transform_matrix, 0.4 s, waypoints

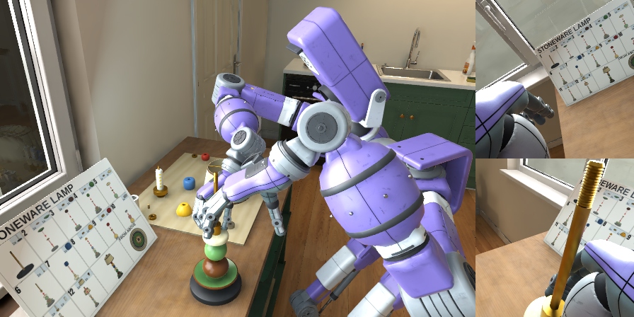R 479 3 198, 2 39 -92, 100 -8 -1, 27, tips 14 25 124, 24 67 125, 6 68 125, -10 42 56. L 493 229 362, 0 0 -100, -91 42 0, 96, tips 15 12 123, 21 -106 124, 4 -106 125, -13 -107 122. Base. Camera 675 669 722, -31 -84 -44, -94 34 3
right matrix: 0.075 0.997 0.024 0.479 0.919 -0.078 0.386 0.003 0.387 -0.007 -0.922 0.198; gripper: 0.027; thumb: 0.014 0.025 0.124; index: 0.024 0.067 0.125; middle: 0.006 0.068 0.125; ring: -0.010 0.042 0.056
left matrix: -0.420 -0.908 0.002 0.493 -0.908 0.420 -0.001 0.229 0.001 -0.002 -1.000 0.362; gripper: 0.096; thumb: 0.015 0.012 0.123; index: 0.021 -0.106 0.124; middle: 0.004 -0.106 0.125; ring: -0.013 -0.107 0.122
base: 0.000 0.000 0.000

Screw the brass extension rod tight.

right matrix: -0.449 0.873 -0.191 0.480 0.803 0.488 0.342 0.002 0.392 0.000 -0.920 0.198; gripper: 0.029; thumb: 0.015 0.025 0.124; index: 0.023 0.068 0.125; ring: -0.010 0.040 0.064
left matrix: -0.420 -0.908 0.001 0.493 -0.908 0.420 -0.001 0.230 0.001 -0.001 -1.000 0.362
